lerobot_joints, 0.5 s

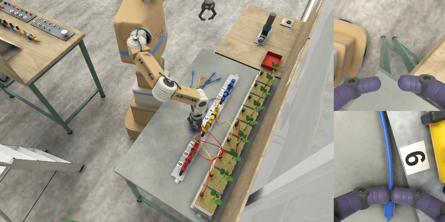R joints 91 55 -120 82 -60 4 158, 385 -464 857, 1 0 -100, 76 -65 1, 0, tips 0 -7 128, 0 8 129. L joints 125 48 -123 119 -73 13 -3, 361 330 1035, 7 0 -100, 94 34 6, 18, tips 0 18 130, 0 -17 131. Torso joints 561. Base. Camera 339 -1115 2083, -10 51 -85, 98 19 0
{"right_j1.pos": 90.7, "right_j2.pos": 55.4, "right_j3.pos": -120.2, "right_j4.pos": 81.7, "right_j5.pos": -59.6, "right_j6.pos": 3.8, "right_j7.pos": 158.1, "right_grip.pos": 0, "right_thumb_x.pos": 0.0, "right_thumb_y.pos": -7.0, "right_thumb_z.pos": 128.1, "right_index_x.pos": 0.0, "right_index_y.pos": 8.3, "right_index_z.pos": 129.1, "left_j1.pos": 125.2, "left_j2.pos": 48.1, "left_j3.pos": -122.8, "left_j4.pos": 118.6, "left_j5.pos": -72.5, "left_j6.pos": 13.2, "left_j7.pos": -3.3, "left_grip.pos": 14, "left_thumb_x.pos": 0.0, "left_thumb_y.pos": 17.5, "left_thumb_z.pos": 130.0, "left_index_x.pos": 0.0, "left_index_y.pos": -16.9, "left_index_z.pos": 130.6, "t1.pos": 561.1, "forward.pos": 0.0, "left.pos": 0.0, "turn_left.pos": 0.0}

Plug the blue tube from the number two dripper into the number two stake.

{"right_j1.pos": 99.8, "right_j2.pos": 66.5, "right_j3.pos": -110.4, "right_j4.pos": 96.1, "right_j5.pos": -62.5, "right_j6.pos": -0.5, "right_j7.pos": 170.4, "right_grip.pos": 0, "right_thumb_x.pos": 0.0, "right_thumb_y.pos": 2.8, "right_thumb_z.pos": 122.1, "right_index_x.pos": 0.0, "right_index_y.pos": -9.2, "right_index_z.pos": 118.6, "left_j1.pos": 125.1, "left_j2.pos": 48.2, "left_j3.pos": -122.8, "left_j4.pos": 118.6, "left_j5.pos": -72.5, "left_j6.pos": 13.2, "left_j7.pos": -3.3, "left_grip.pos": 14, "left_thumb_x.pos": 0.0, "left_thumb_y.pos": 18.0, "left_thumb_z.pos": 130.0, "left_index_x.pos": 0.0, "left_index_y.pos": -16.8, "left_index_z.pos": 130.6, "t1.pos": 561.1, "forward.pos": 0.1, "left.pos": 0.2, "turn_left.pos": 0.0}
